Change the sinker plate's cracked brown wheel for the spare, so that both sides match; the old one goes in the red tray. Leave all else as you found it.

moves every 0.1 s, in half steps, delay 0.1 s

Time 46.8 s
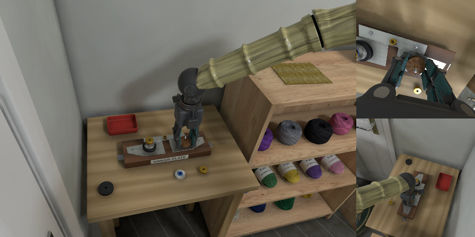C542 R519664401500600500597500525042e615540373

R499454497e518486491
R493438500e514482486
R461444515e483492493
R426460532e445510504
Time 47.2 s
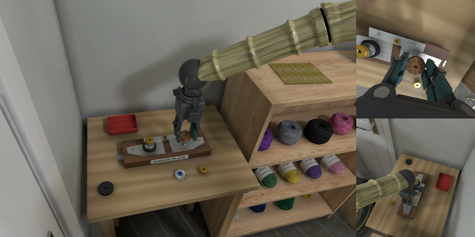C542 R518655401499600500597500525042e618537371

R403482541e418524510
R399494543e410534512
R399500543e407540512
R399506543e408546511
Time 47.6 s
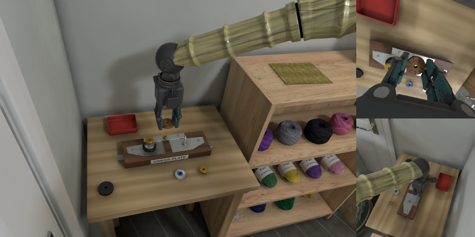C542 R500650409500600499597500525042e603542372

R396512543e407552510
R399516543e405558506
R403520541e406562504
R407526538e410568502
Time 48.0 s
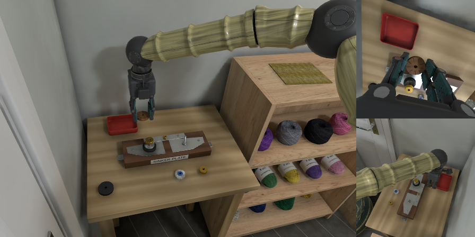C542 R478652418500600499597500525042e582553374

R423530532e423562499
R443532524e441554499
R466526515e464536500
R483522508e483520500
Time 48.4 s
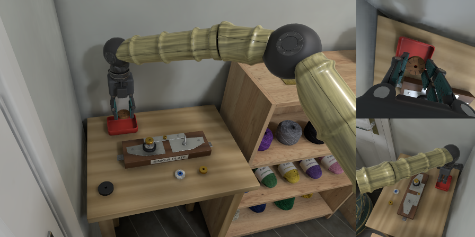C542 R461658425500600499597500525042e565567374

Re494508501
R500506500
hold
hold
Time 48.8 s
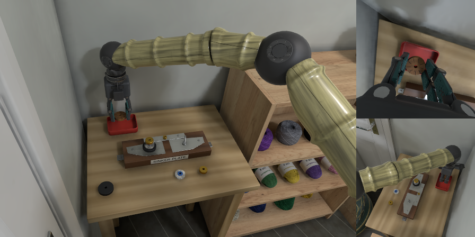C542 R459661426500600500597500525042e563570374

R502506501501498498500
R503516502
R503528502500498500500
R504536501
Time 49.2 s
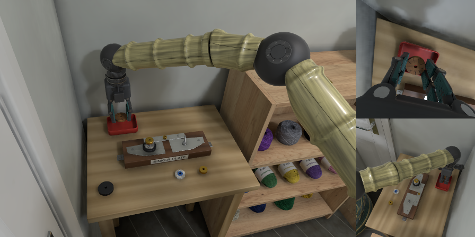C542 R459663426500600500597500526042e563570375

R503538499
R500536500
R498528499
R500520500500500500510e501512506
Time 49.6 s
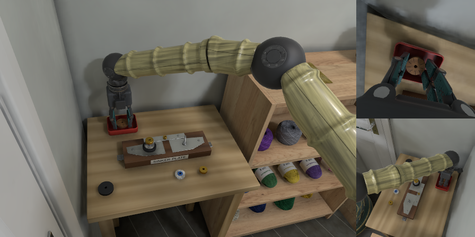C542 R460671426500600500597500526042e562574376

Re504506505
hold
hold
hold
hold
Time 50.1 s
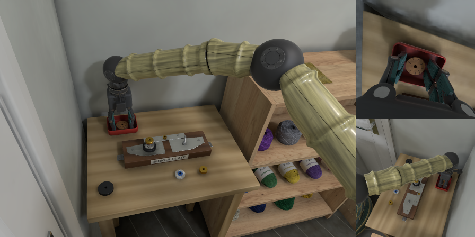C542 R460673426500600500597500526053e562575377

R500494500
R500484500
R501468498
R500456493500498500518
R500454468500486500500
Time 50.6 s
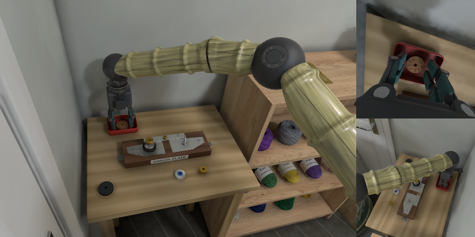C542 R460670426500600500597500526053e562573376

R498460438500470500500e521460490
R496468416500456500500e526458491
R498478402500446500500e523460491
R499486398501442498500e520464492
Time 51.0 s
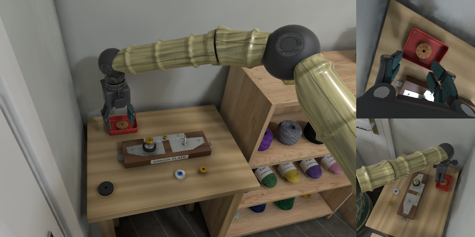C542 R460661415500600500589500545071e566565374

R497492397499440497500
R497496397498440499500
R498498395498442499500
R498500395498442499500e506488494
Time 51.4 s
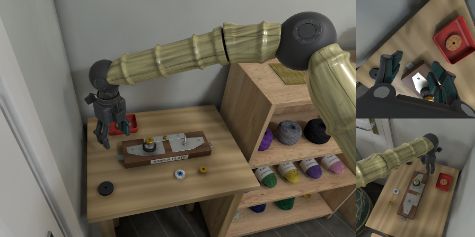C542 R459659392500600501561499579071e570558372

R495504396498442499500e503498499
R497508401498442499500e498500499
R499510408498442499500e494502498
R499512422498442499500e493510503
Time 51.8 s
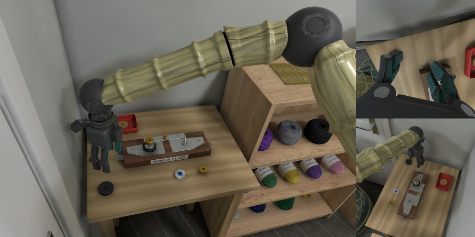C542 R459660370500600501521499598071e570555370

R499516441498444499500e493516507
R498518463498456499500e494518508
R499516480498472499500
R500512493500486500500
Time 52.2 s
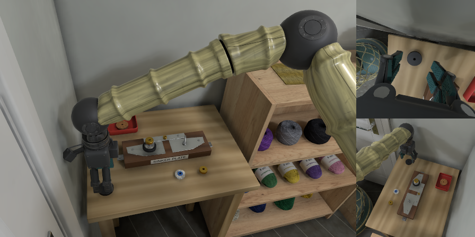C542 R459663357500600501482499598071e569558371

R499508497
hold
hold
hold
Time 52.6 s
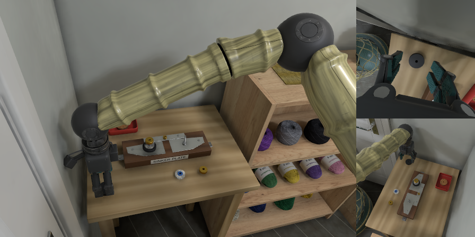C542 R459665356500600501476499597071e568559371

R501506503498500499491
R501514503
R501522503
R501528503
R499530502
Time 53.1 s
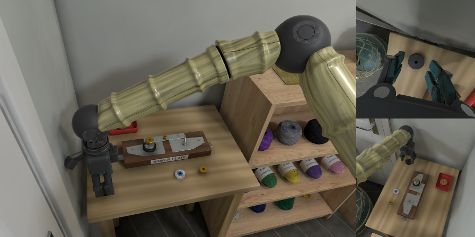C542 R459668356500600500476500597062e567560372

R500528500e496516507
R500522500
R500514500
R500506500
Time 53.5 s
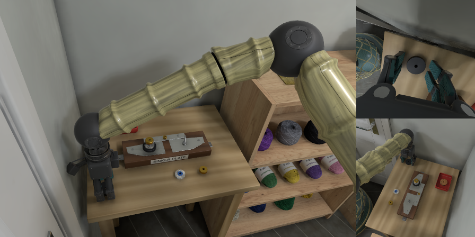C542 R459673357500600500476500597062e566564373

hold
R500500500500500500478
hold
hold
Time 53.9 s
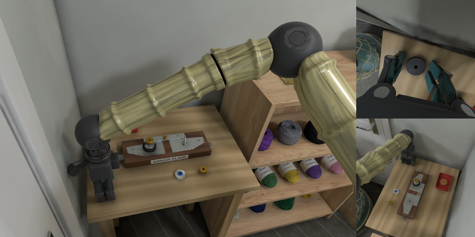C542 R459674357500600500476500597061e566564373

hold
hold
hold
R500492500502500501495
R502480501502502501500
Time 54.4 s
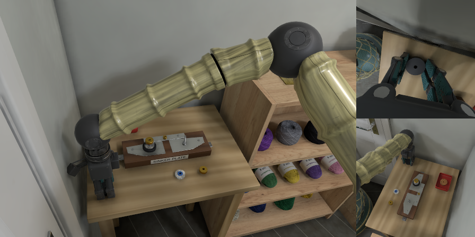C542 R459674357500600500476500597043e566564373

R508458506500512500500
R520444513500526500500e531466497
R540436530500540500500
R560442543500548500500
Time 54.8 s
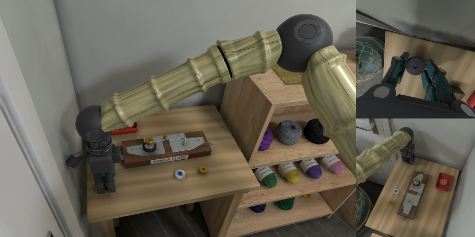C542 R461666358500600501485499599043e570559372

R574450552499552502500e577454504
R580460556498552499500e580460506
R581468559498552499500e577464501
R582476560501552498500e573466499
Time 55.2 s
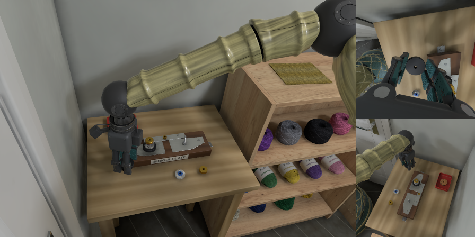C542 R476656369499600500522500597043e586548372

R582480560501552498500e572470498
R582484560500552500500e570472496
R584488561500552500500e568476495
R585492560500552500500e567480494
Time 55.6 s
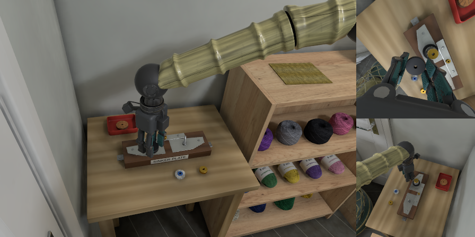C542 R493651382499600500558500581043e602542372

R580496556500552500500e559484494
R574502555499550497500e549486492
R562506547499550497500e533486491
R549510535501550498500e521486490
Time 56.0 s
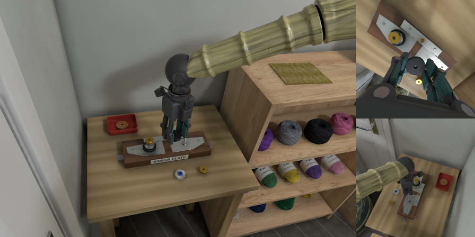C542 R511651395500600500585501553043e616538371

R532512521503540499500
R515512513500526500500
R504508505500512500500
hold
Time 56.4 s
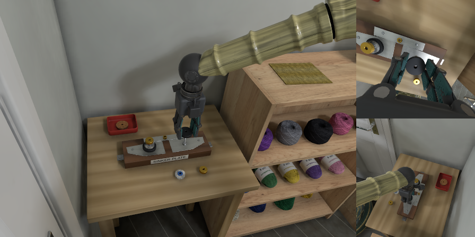C542 R518653401500600500597500526043e619536370

hold
hold
hold
R500504500
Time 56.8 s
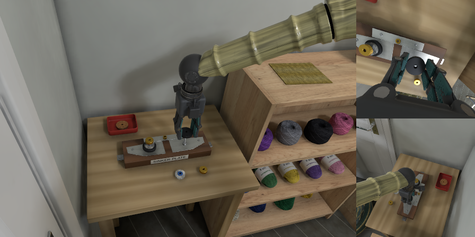C542 R519654401500600500597500524043e618536369

R500508500
R500512500
R498516499
R498524499
